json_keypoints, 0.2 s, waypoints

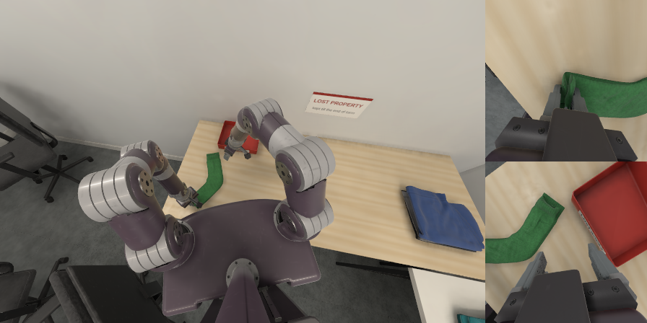R 487 -36 903, 25 17 -95, 72 -69 7, 83. L 286 211 775, 4 -5 -100, 61 -79 6, 23. Base. Camera 6 -11 1665, 47 -9 -88, -18 -98 0
{"right": {"points": [457.0, -56.1, 1017.1, 450.0, -0.1, 899.3, 524.6, -71.3, 906.3]}, "left": {"points": [282.1, 216.7, 894.6, 299.4, 194.0, 776.1, 273.1, 228.3, 773.6]}, "base": [0.0, 0.0, 0.000]}

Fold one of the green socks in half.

{"right": {"points": [441.7, -76.0, 1021.8, 439.5, -17.9, 904.1, 505.4, -101.2, 909.8]}, "left": {"points": [285.6, 213.7, 891.9, 300.3, 193.0, 773.1, 277.0, 223.3, 771.1]}, "base": [-0.1, 0.2, 0.000]}
